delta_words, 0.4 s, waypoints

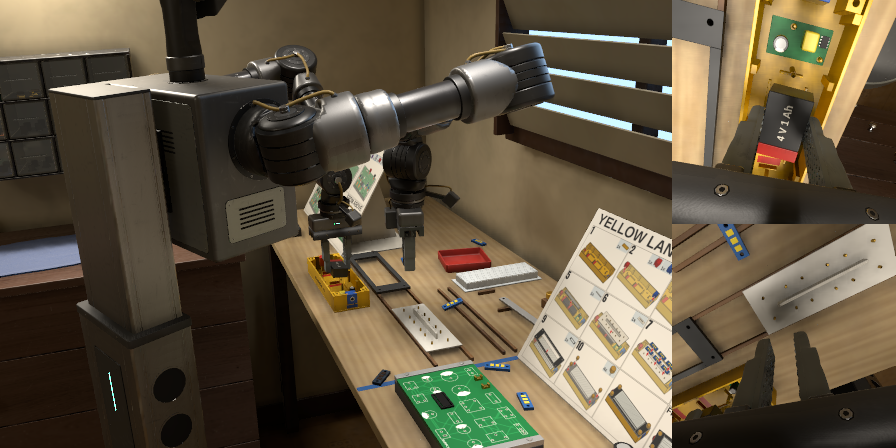R 117 518 1266, 0 100 0, 2 0 -100, 19. L -29 582 1428, 0 100 0, -96 0 -27, 35. Base. Camera 1415, -2 32 95, 100 6 0

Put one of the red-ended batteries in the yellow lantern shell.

R right 0 L down 4 near 1 tipaway 1 tipright 5 close 35 B500500500
